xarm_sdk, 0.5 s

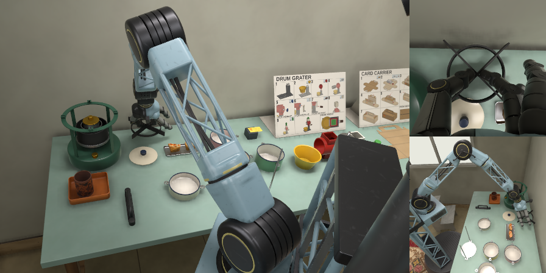R 655 -603 858, 20 -40 -90, -83 -55 6, 9, tips 0 -18 176, 30 101 174, 0 14 178, -30 102 174. Base. Camera 100 451 1695, 20 -77 -60, -94 -32 10
arm.set_servo_cartesian([655.0, -603.1, 858.4, 176.3, -26.1, -54.7])
arm.set_gripper_position(51)
arm.move_thumb(0.0, -18.1, 175.5)
arm.move_index(30.3, 101.2, 173.6)
arm.move_middle(0.0, 14.4, 177.8)
arm.move_ring(-30.3, 102.0, 174.0)
base.move(0.0, 0.0, 0.0)

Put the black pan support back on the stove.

arm.set_servo_cartesian([655.0, -602.6, 864.7, 176.2, -26.0, -54.6])
arm.set_gripper_position(0)
arm.move_thumb(0.0, -3.1, 169.5)
arm.move_index(30.3, 95.1, 175.9)
arm.move_middle(0.0, -9.6, 166.8)
arm.move_ring(-30.3, 107.9, 169.8)
base.move(0.0, -0.2, 0.0)
